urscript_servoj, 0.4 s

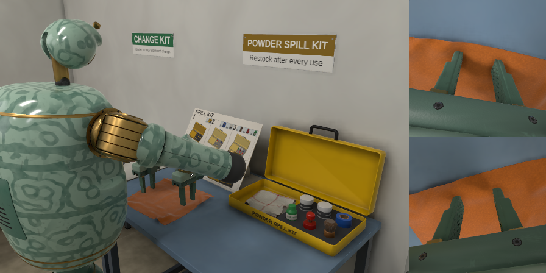R joints 68 28 -85 101 -149 105 131, 421 -96 37, 0 0 -100, -100 2 0, 40. L joints 59 32 -77 100 93 -107 9, 426 131 13, 0 0 -100, 100 -1 0, 40. Torso joints 377. Base. Camera -406 -864 653, 73 60 -31, 63 -78 -2
servoj([1.1804, 0.4864, -1.4861, 1.7612, -2.5937, 1.8279, 2.2859]) # right
rq_move(162) # right
servoj([1.0330, 0.5519, -1.3495, 1.7443, 1.6223, -1.8659, 0.1565]) # left
rq_move(163) # left
set_torso([0.377])
set_base([0.000, 0.000, 0.0000])

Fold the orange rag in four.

servoj([1.1576, 0.4834, -1.4892, 1.7339, -2.6011, 1.8005, 2.2796]) # right
servoj([1.0305, 0.5500, -1.3501, 1.7390, 1.6176, -1.8631, 0.1526]) # left
set_base([0.000, 0.000, 0.0003])
